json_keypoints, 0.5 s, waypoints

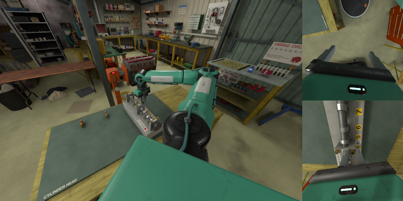R 390 -594 180, 0 0 -100, -37 -93 0, 22. L 377 297 574, -1 0 -100, -57 82 1, 110. Base. Head -66 38. Camera 89 -79 664, 32 -71 -62, -91 -41 0
{"right": {"points": [389.6, -594.1, 300.1, 397.6, -573.8, 180.2, 381.8, -613.2, 180.0]}, "left": {"points": [378.4, 296.4, 694.4, 340.7, 350.1, 574.7, 414.3, 242.9, 574.1]}, "base": [0.0, 0.0, 0.000], "head": [-1.144, 0.668]}

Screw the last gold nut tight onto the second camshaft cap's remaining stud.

{"right": {"points": [389.4, -593.4, 300.1, 375.5, -577.4, 180.1, 404.1, -608.7, 180.1]}, "left": {"points": [377.7, 296.2, 694.6, 340.9, 350.3, 574.8, 413.6, 242.5, 574.4]}, "base": [0.2, 0.4, 0.000], "head": [-1.142, 0.668]}
